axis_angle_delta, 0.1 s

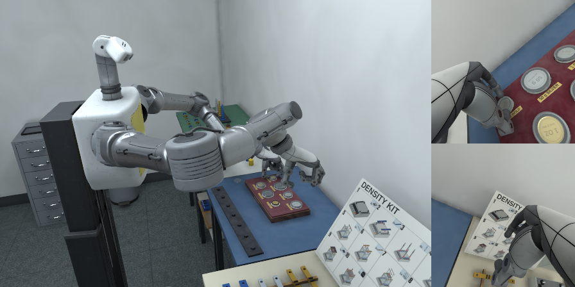R 621 -265 292, 0 0 -100, 99 -11 0, 30, tips 14 19 122, 16 83 123, 7 47 80, -11 43 71. L 644 241 40, 6 -1 -100, -100 -4 -6, 14, tips 16 -30 122, 18 -72 123, 7 -49 69, -11 -46 61. Base. Camera 336 -1167 851, 4 91 -40, 100 -7 -6

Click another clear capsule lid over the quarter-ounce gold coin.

right position: 0.0 0.0 0.1; gripper: 3.0; thumb: 0.0 -0.1 0.0; index: 0.0 -0.1 0.0; middle: 0.0 0.0 0.0; ring: 0.0 0.0 0.0
left position: -0.1 0.0 0.5; rotation: -0.13 0.88 -0.46 0.1; gripper: 0.0; thumb: 0.0 -0.6 -0.1; index: 0.1 0.7 -0.2; middle: 0.0 0.0 0.1; ring: 0.0 -0.1 -0.1
base: 0.0 0.0 0.0
